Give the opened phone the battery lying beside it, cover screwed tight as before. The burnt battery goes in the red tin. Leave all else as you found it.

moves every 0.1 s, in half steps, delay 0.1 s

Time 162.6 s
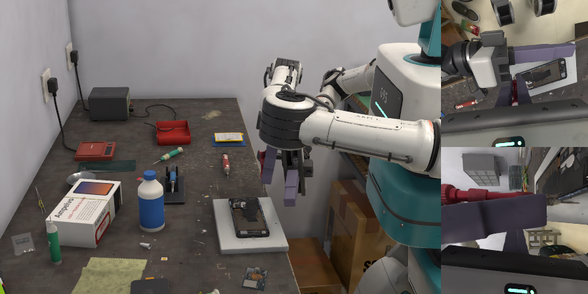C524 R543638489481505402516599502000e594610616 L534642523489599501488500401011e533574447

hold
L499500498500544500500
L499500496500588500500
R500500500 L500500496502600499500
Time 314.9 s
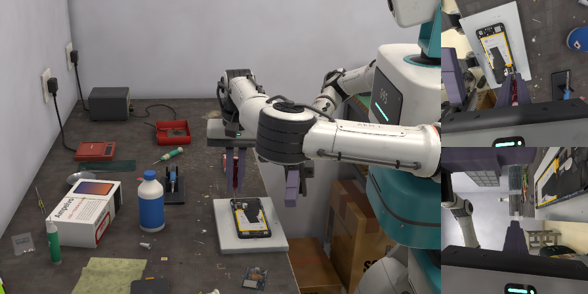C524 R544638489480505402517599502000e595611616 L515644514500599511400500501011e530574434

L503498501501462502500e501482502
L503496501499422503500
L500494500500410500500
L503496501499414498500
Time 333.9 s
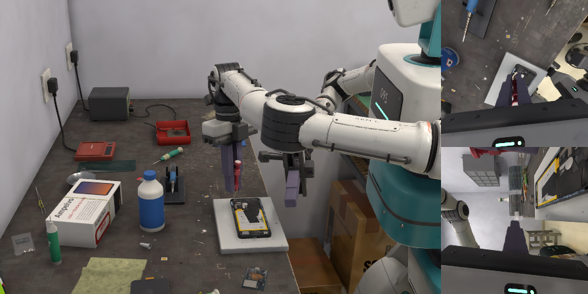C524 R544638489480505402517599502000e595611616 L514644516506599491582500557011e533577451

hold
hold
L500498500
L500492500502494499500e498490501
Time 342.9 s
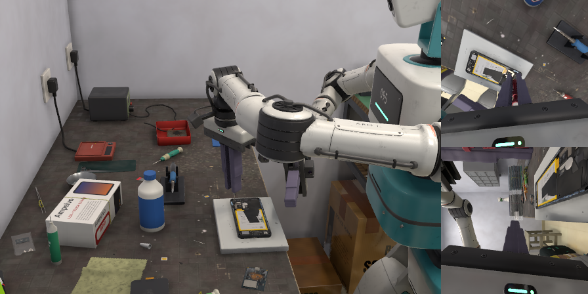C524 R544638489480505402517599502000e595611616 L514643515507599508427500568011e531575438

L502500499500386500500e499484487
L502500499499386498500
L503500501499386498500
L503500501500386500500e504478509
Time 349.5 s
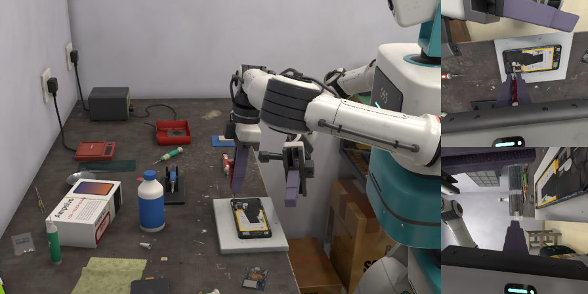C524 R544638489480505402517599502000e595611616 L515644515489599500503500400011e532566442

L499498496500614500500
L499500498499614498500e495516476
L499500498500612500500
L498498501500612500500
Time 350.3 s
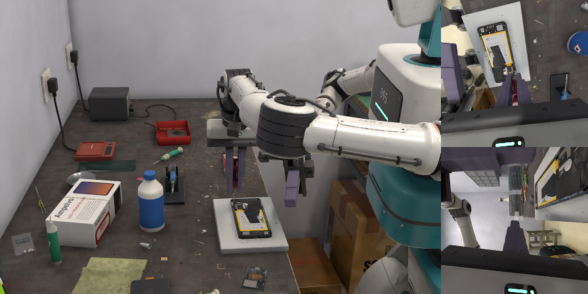C524 R544638490480505402517599502000e595611616 L514644515500599511400500499011e530572434

L500500500500500500500
hold
L500500500
hold
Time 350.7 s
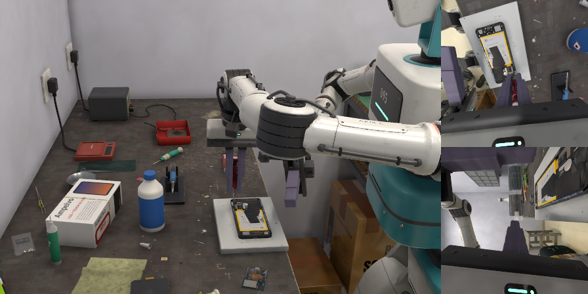C524 R544638489480505402517599502000e595611616 L514644515500599511400500500011e530572434

L500496500
L500494500
hold
L500498500
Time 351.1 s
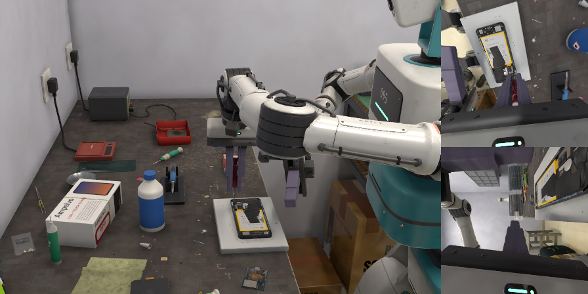C524 R544638489480505402517599502000e595611616 L514643515500599511400500500011e530572434

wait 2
L500500500500452500500e502486499
L500500500500404500500
L503498501500390500500
L503500501500388500500e505478517
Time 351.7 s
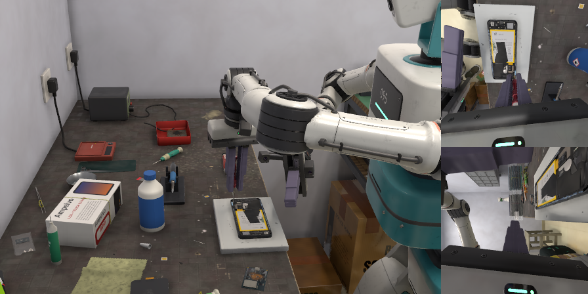C524 R544638489480505402517599502000e595611616 L514643515496599510407500464011e531570434

L500500500500386500500
L503500501500388500500
L501500502500388500500e508486531
L499500503501386502500
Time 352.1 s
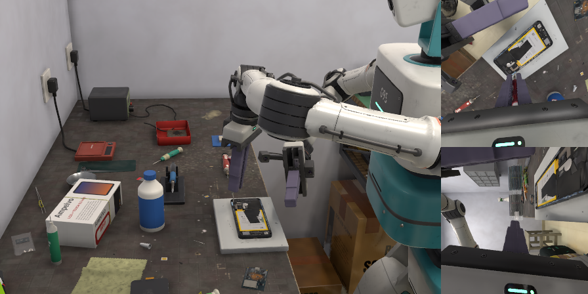C524 R544638489480505402517599502000e595611616 L515643515490599503466500406011e532566439

L500498500501386502500
L500498500500388500500e509492533
L498500501500388500500
L499500503501386502500
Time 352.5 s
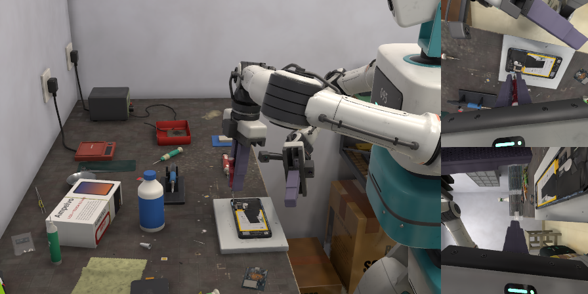C524 R544638489480505402517599502000e595611616 L515643515490599494551499414011e534564446

L498502501501386502500e508500525
L498500501501396502500
L498498501500436500500
hold
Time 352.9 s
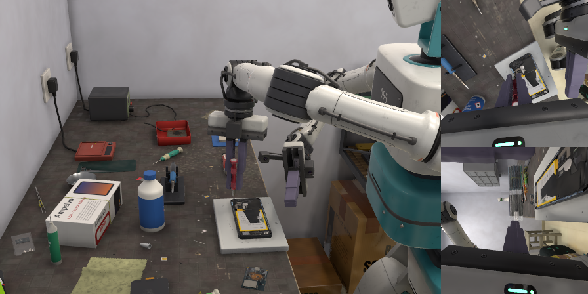C524 R544638489480505402517599502000e595611616 L514643515498599488598500481011e536564451

hold
L500500500501500502500
L500500500
L500500500500500500500
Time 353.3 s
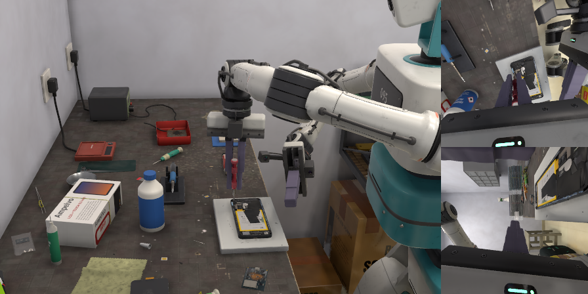C524 R544638489480505402517599502000e595611616 L514643515499599488600500491011e536564452

hold
L503500501
hold
L503504501
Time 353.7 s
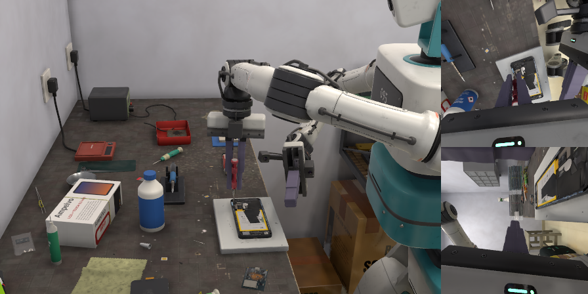C524 R544638489480505402517599502000e595611616 L514643515499599488600500491011e536564452

L500508500
L500506500
hold
hold
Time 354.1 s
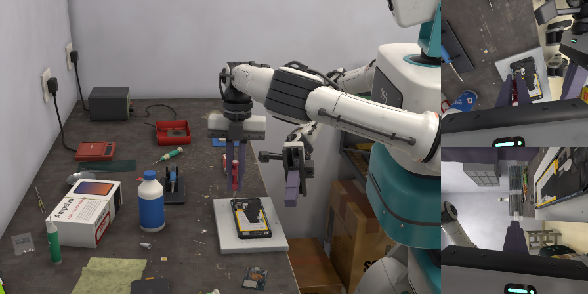C524 R544638489480505402517599502000e595611616 L515644515499599488600500491011e535565452

L500502500
L500504500
L500506500
L500504500
hold
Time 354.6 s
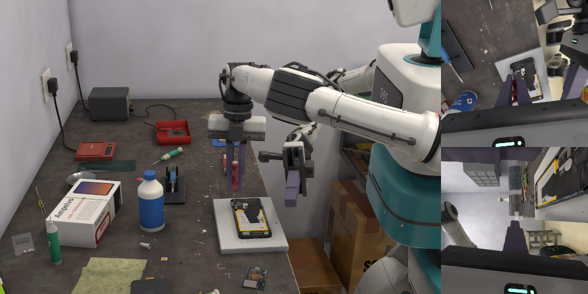C524 R544638489480505402517599502000e595611616 L515644516499599488600500491011e535565452

hold
L500504500500548500500e499496496
L502504499500596500500
L502504499500612500500
L502506499499614498500e492500471
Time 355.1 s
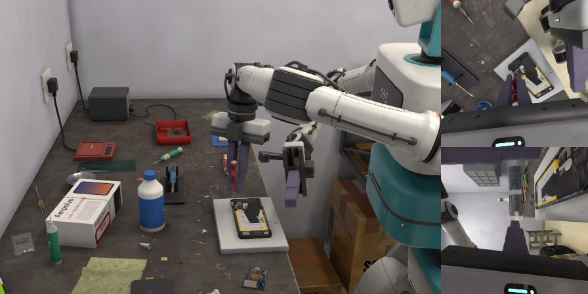C524 R544638489480505402517599502000e595611616 L515644515493599490585501447011e535564450

L501506497499616498500
L501504497499616498500
L501504497499614498500e490508465
L501506497499614498500
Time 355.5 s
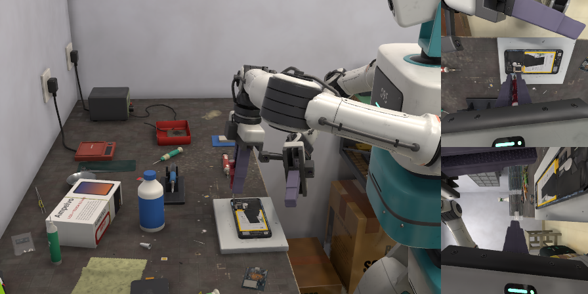C524 R544638489480505402517599502000e595611616 L515644515488599499513500401011e533565443

L499506498499614498500
L499506498499614498500e493516473
L499506498500616500500
L499506498500616500500
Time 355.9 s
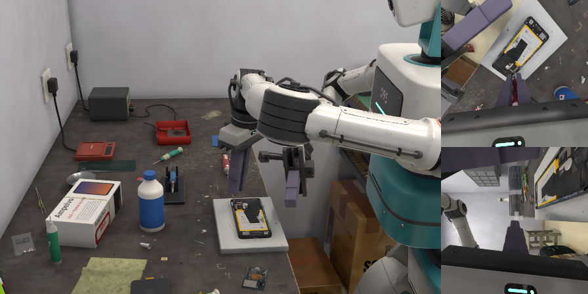C524 R544638489480505402517599502000e595611616 L515644514492599508433500426011e531567436

L497506499500614500500e496522489
L497506499500614500500
L498506501500614500500
L498506501500614500500e500514515
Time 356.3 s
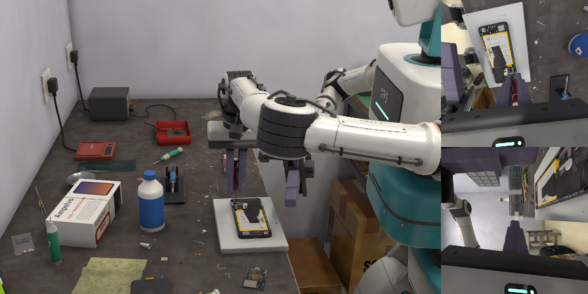C524 R544638489480505402516599502000e595611616 L515644514501599512400500504011e530572433

L499506503500616500500
L499506503500616500500
L499506503500614500500
L499506503502614499500e505506535
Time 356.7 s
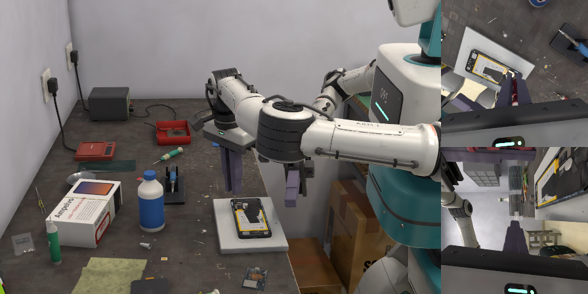C524 R544638489480505402517599502000e595611616 L514644514510599507440501580011e531575438

L500506504502616499500
L501504504500616500500
L501504504500614500500e509504533
L501504504502614499500
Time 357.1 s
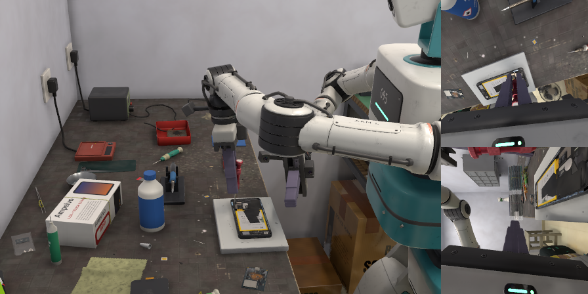C524 R544638489480505402517599502000e595611616 L514644515511599497523501597011e532577446

L503504501502614499500e506494519
L503504501502606499500
L503504501500566500500
L503504501500524500500
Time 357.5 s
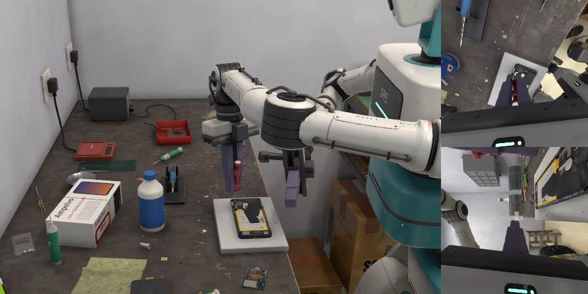C524 R544638489480505402517599502000e595611616 L514644515506599490585500552011e534576451

hold
hold
L500498500
L500492500499492498500
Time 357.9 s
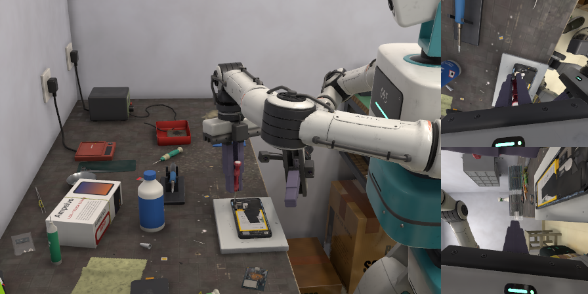C524 R544638489480505402517599502000e595611616 L514644515505599490588501548011e534576451

L500492500500452500500
L500496500500408500500e497500486
L499500496500390500500
L497500497500388500500e492500471
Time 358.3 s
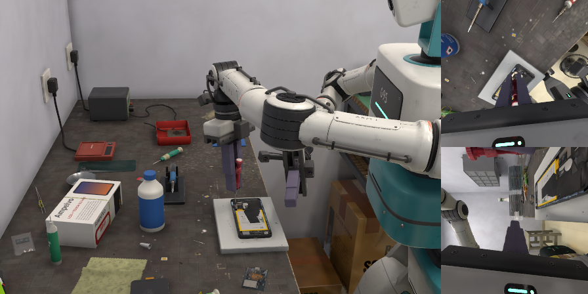C524 R544638489480505402517599502000e595611616 L514643515510599493556500583011e533576450

L499500498500388500500
L501500497500386500500e491498463
L501502497500386500500
L499500498500388500500e494490468
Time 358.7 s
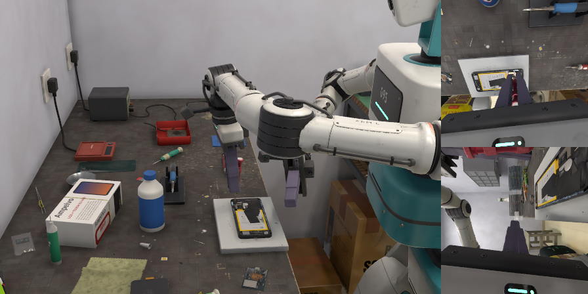C524 R544638489480505402517599502000e595610616 L514643515511599504472500596011e531576442

L502500499500388500500
L502498499500386500500
L502500499499386498500e499484481
L502500499499386498500
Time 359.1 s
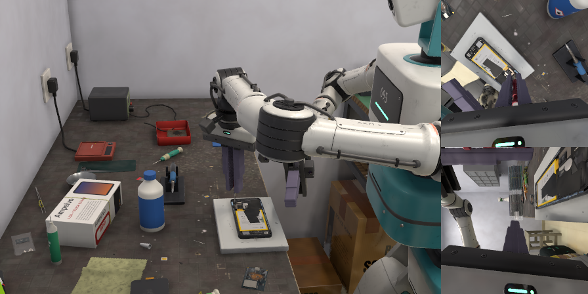C524 R544638489480505402517599502000e595611616 L514643514504599511409500541011e530574435

L503500501500386500500
L502500499500386500500e503474503
L502500499500386500500
L503500501500386500500
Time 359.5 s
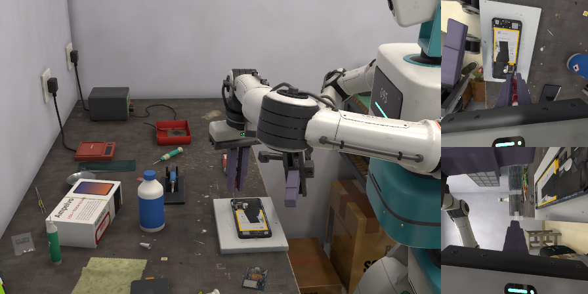C524 R544638489480505402517599502000e595611616 L515643514495599511410500456011e531569433

L501500502500386500500
L501498502500386500500e508480531
L501498502500386500500
L501500502500388500500
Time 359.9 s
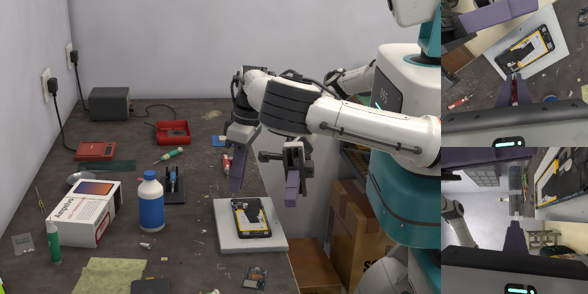C524 R544638489480505402517599502000e595611616 L515643515488599502477500403011e532565439

L499500503500386500500e510492535
L499500503501386502500
L499500503501388502500e510494530
L498500501502388499500
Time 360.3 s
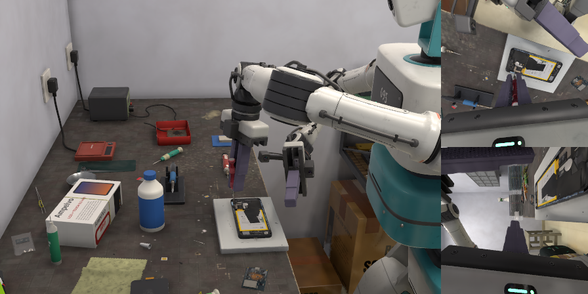C524 R544638489480505402517599502000e595611616 L515643515491599492560500420011e534563447

L498500501503386501500
L500502500501394502500e506498521
L498502501500436500500
L499502503500478500500
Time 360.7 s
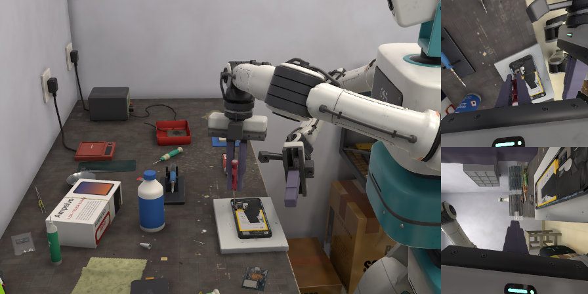C524 R544638489480505402517599502000e595611616 L515644515498599488599500487011e536563452

hold
hold
hold
L499502498
L499504498
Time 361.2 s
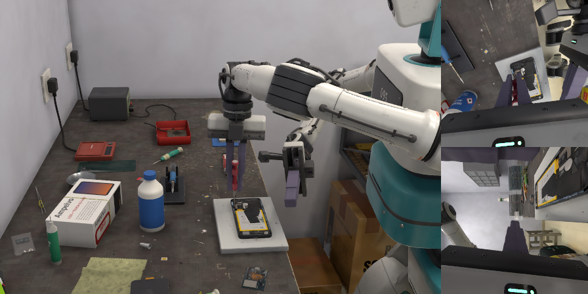C524 R544638489480505402517599502000e595611616 L515644516499599488600500491011e536563453

L500506500
hold
L500504500
hold
hold
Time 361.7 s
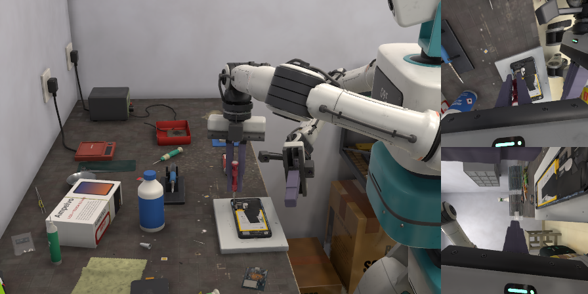C524 R544638489480505402517599502000e595611616 L515644515499599488600500491011e536564452

L500500500
L500496500
L501496502
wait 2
L500504500
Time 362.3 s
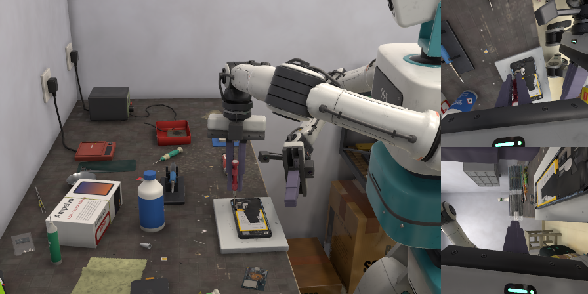C524 R544638489480505402517599502000e595611616 L515644516499599488600500491011e536564452

L500506500
L500506500
hold
hold
hold
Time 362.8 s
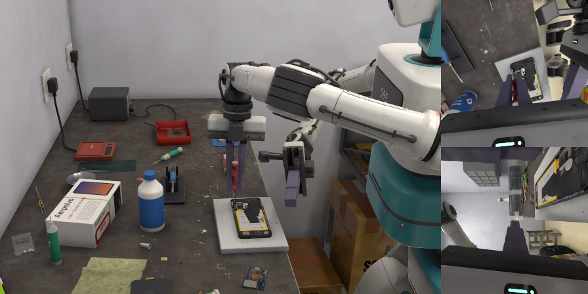C524 R544638489480505402516599502000e595611616 L515644516499599488600500491011e536564453

L500504500500548500500
L502504499500598500500
L502504499500612500500e493496477
L502504499499614498500
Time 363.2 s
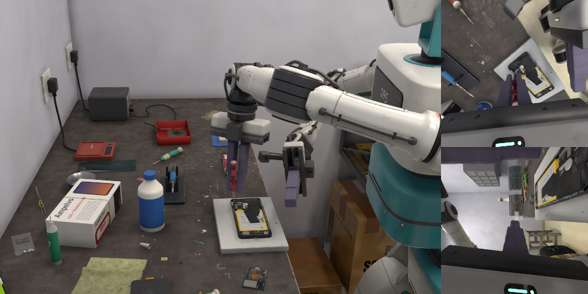C524 R544638489480505402517599502000e595611616 L515644516493599490584501446011e535564451

L502504499499614498500
L501506497499614498500e491504467
L501506497499614498500
L500504496499616498500
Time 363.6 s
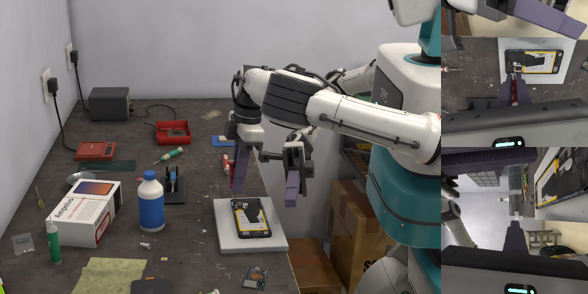C524 R544638489480505402517599502000e595611616 L515644515488599499514500401011e533564444

L500506496499616498500e490516465
L500506496499614498500
L499506498498614501500
L499506498498614501500e495520483
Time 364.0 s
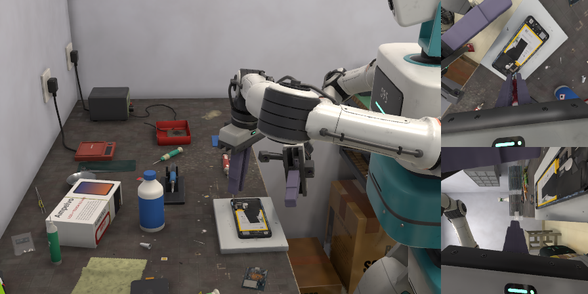C524 R544638489480505402517599502000e595610616 L515644515491599508432500426011e531567436

L499506498499614498500
L497506499499616498500
L497506499500616500500e498520505
L497506499500614500500
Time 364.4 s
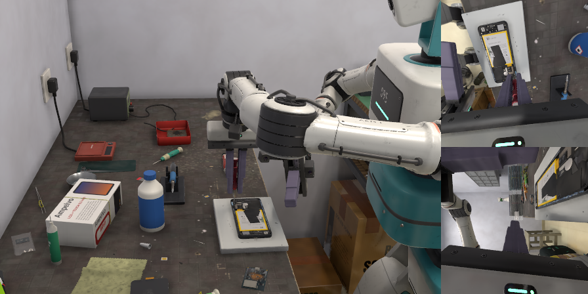C524 R544638489480505402517599502000e595611616 L514644515501599512400500505011e530572433

L498506501498614501500
L500506500498614501500e503514529
L501506502500614500500
L501506502500616500500
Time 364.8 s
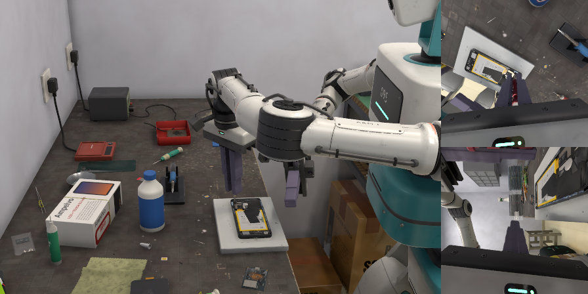C524 R544638489480505402517599502000e595610616 L514644515509599507439500579011e531575438

L499506503500616500500e509504533
L499506503500614500500
L501504502500614500500
L501504502500614500500e509496527
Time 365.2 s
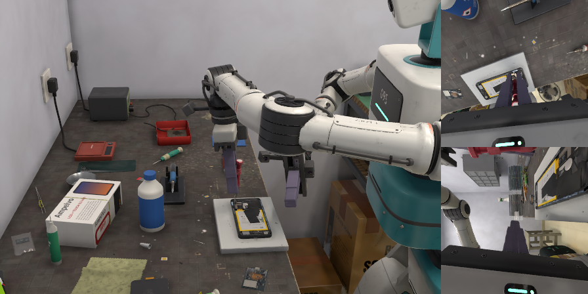C524 R544638489480505402517599502000e595611616 L514644515511599497522500598011e532576446

L503506501500616500500
L502504499500608500500
L502504499499566498500
L500506500499522498500
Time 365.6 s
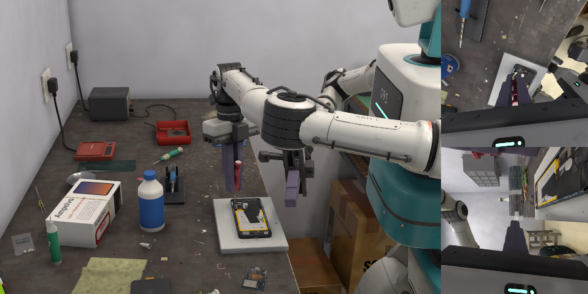C524 R544638489480505402517599502000e595611616 L514644516506599490586500552011e534576451

hold
L500504500
hold
L500498500
L500492500500492500500
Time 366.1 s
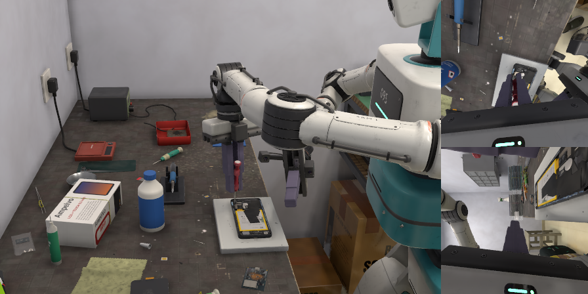C524 R544638489480505402517599502000e595611616 L514644516506599489588500548011e534576451

L499492498500452500500e499490492
L499496498500408500500
L499500498500390500500
L499502498500388500500e492500471
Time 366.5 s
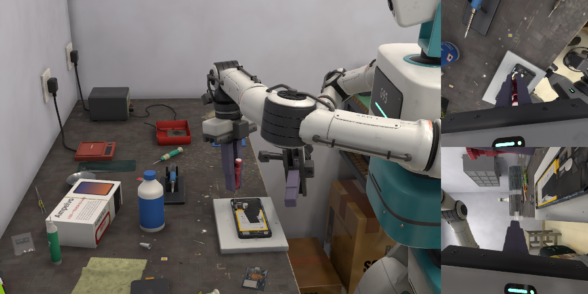C524 R544638489480505402517599502000e595611616 L514643515509599492564500576011e533575450

L499500498501388502500
L499498498500386500500
L502500499500386500500e493494466
L502500499500388500500
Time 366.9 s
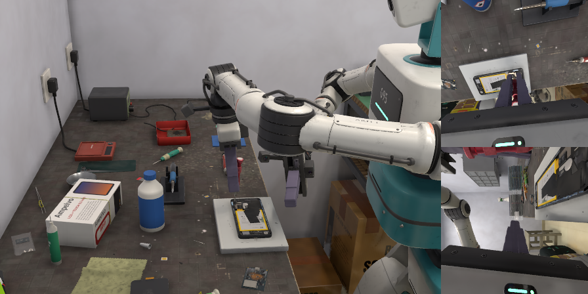C524 R544638489480505402517599502000e595611616 L514643515511599502483500599011e531576443

L502500499500388500500
L501500497499386498500e498486468
L501500497499386498500
L502500499500386500500
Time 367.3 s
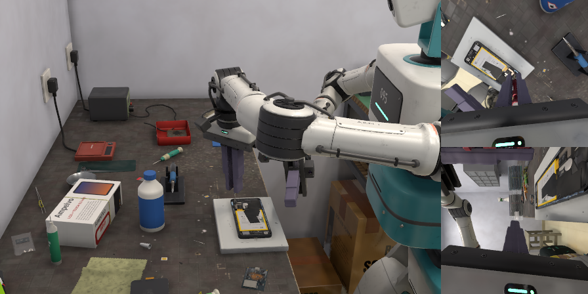C524 R544638489480505402517599502000e595611616 L514643515506599510414500551011e530573435

L503500501500386500500e502476495
L500500500500386500500
L503500501500386500500
L503500501500386500500
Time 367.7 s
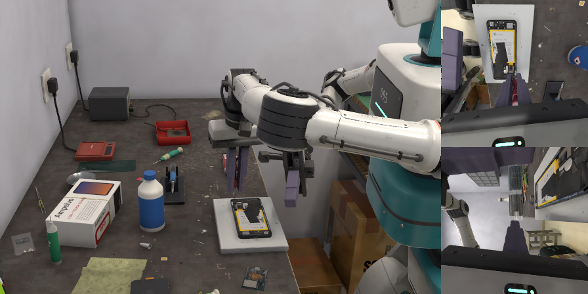C524 R544638489480505402517599502000e595611616 L515643515496599511406500466011e531568434

L501500502499386498500e508478525
L501500502500386500500
L501498502500386500500
L501498502500386500500e510486535
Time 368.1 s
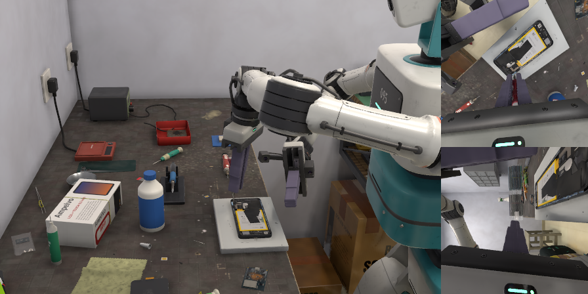C524 R544638489480505402517599502000e595611616 L515643515489599504466500406011e532564439

L498500501500386500500
L499500503501388502500
L501500502501388502500e510494530
L500500500501386502500
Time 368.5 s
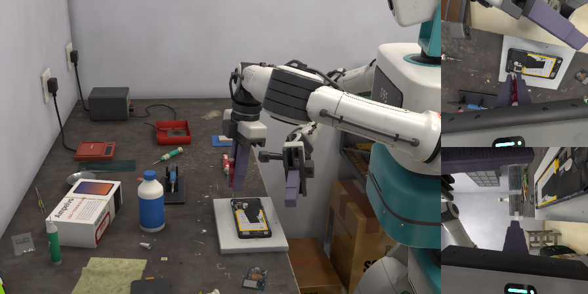C524 R544638489480505402517599502000e595611616 L515643515490599494550500414011e534563447

L498500501500386500500
L499502503502396499500e506502521
L498502501501436502500
L500502500501478502500
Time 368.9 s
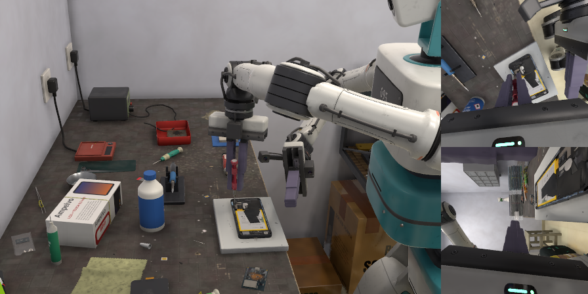C524 R544638489480505402517599502000e595611616 L515644516498599488598499481011e536563452

hold
hold
hold
L497500499
hold
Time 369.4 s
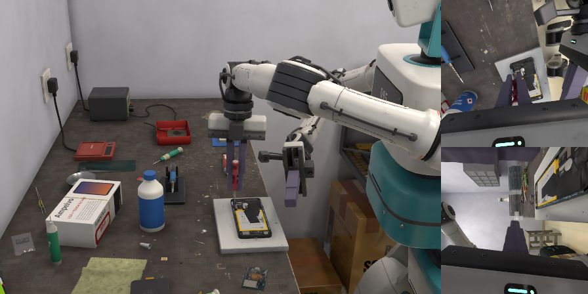C524 R544638489480505402517599502000e595611616 L515644516499599489600500491011e536562453

L497500499
hold
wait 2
L502500499
hold
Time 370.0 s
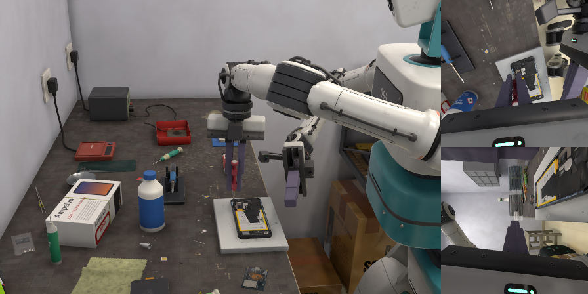C524 R544638489480505402517599502000e595611616 L514644515499599489600500490011e536563452

hold
hold
L500502500
L502504499
L502506499
